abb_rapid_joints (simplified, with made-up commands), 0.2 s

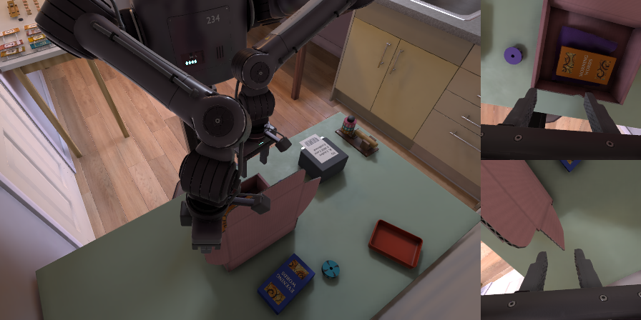R joints 123 6 -140 65 -72 46 -111, 597 -165 277, -5 -13 -99, 94 -35 0, 36. L joints 118 16 -115 109 -64 18 19, 420 20 203, 2 -3 -100, 29 -96 3, 63. Torso joints 759. Base. Camera 847 -184 805, -59 23 -77, 40 92 -3
T_ROB_R: MoveAbsJ [123.1,6.1,-139.6,65.0,-72.4,45.8,-110.7], v10, fine, tool0;
T_ROB_R: g_MoveTo 35.8;
T_ROB_L: MoveAbsJ [117.7,15.8,-114.9,109.3,-63.8,17.9,19.3], v10, fine, tool0;
T_ROB_L: g_MoveTo 62.8;
Set_torso [759.2];
Set_base [0.0,0.0,0.0];

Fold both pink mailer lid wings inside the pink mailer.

T_ROB_R: MoveAbsJ [123.2,6.1,-139.6,65.1,-72.5,45.7,-110.6], v10, fine, tool0;
T_ROB_L: MoveAbsJ [117.6,15.8,-114.9,109.4,-63.8,17.8,19.6], v10, fine, tool0;
T_ROB_L: g_MoveTo 60.3;
